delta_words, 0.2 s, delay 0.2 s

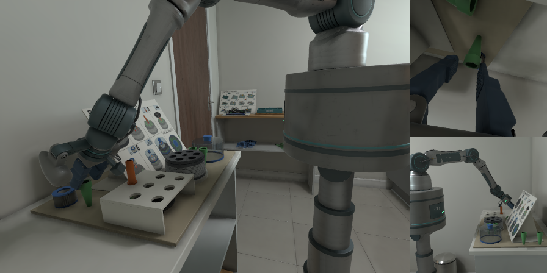R -356 226 501, -64 71 29, -42 0 -91, 41. Base. Camera 1177, -1 23 97, 100 6 0

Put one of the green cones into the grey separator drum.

R right 0 close 15 B500500500
